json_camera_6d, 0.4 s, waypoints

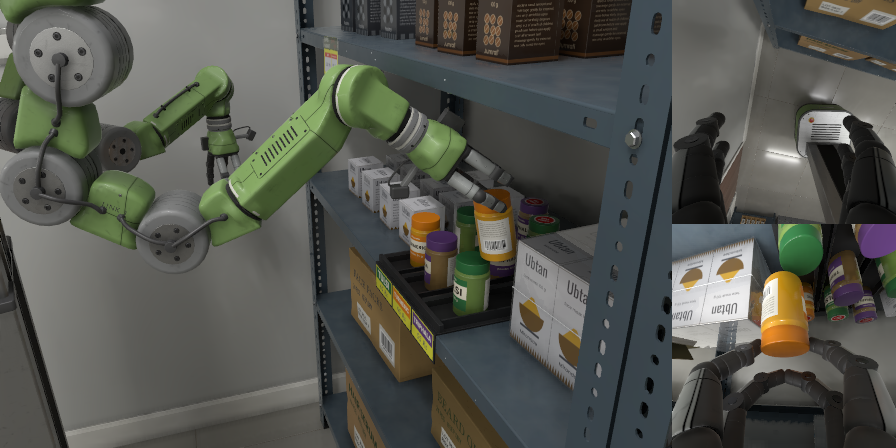R 234 -51 821, 84 46 29, -11 -38 92, 44, tips 18 -28 146, 18 32 147, -18 5 139, -18 -4 139. L -276 -93 1436, 4 92 39, 49 32 -81, 126, tips 18 74 147, 18 -74 147, -18 -74 147, -18 74 147. Base. Camera 496, -4 -92 -39
{"right": {"position": [0.234, -0.051, 0.821], "rotation": [-0.536, 0.801, 0.265, -0.110, -0.378, 0.919], "gripper": 0.044, "thumb": [0.018, -0.028, 0.146], "index": [0.018, 0.032, 0.147], "middle": [-0.018, 0.005, 0.139], "ring": [-0.018, -0.004, 0.139]}, "left": {"position": [-0.276, -0.093, 1.436], "rotation": [0.873, -0.218, 0.437, 0.487, 0.320, -0.813], "gripper": 0.126, "thumb": [0.018, 0.074, 0.147], "index": [0.018, -0.074, 0.147], "middle": [-0.018, -0.074, 0.147], "ring": [-0.018, 0.074, 0.147]}, "base": [0.000, 0.000, 0.000]}

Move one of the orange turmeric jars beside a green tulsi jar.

{"right": {"position": [0.211, -0.022, 0.793], "rotation": [-0.586, 0.810, 0.005, -0.450, -0.331, 0.829], "gripper": 0.029, "thumb": [0.018, 0.011, 0.127], "index": [0.018, -0.023, 0.117], "middle": [-0.018, -0.018, 0.124], "ring": [-0.018, 0.019, 0.123]}, "left": {"position": [-0.276, -0.093, 1.437], "rotation": [0.873, -0.219, 0.436, 0.487, 0.320, -0.813], "gripper": 0.126, "thumb": [0.018, 0.074, 0.147], "index": [0.018, -0.074, 0.147], "middle": [-0.018, -0.074, 0.147], "ring": [-0.018, 0.074, 0.147]}, "base": [0.000, 0.000, 0.000]}
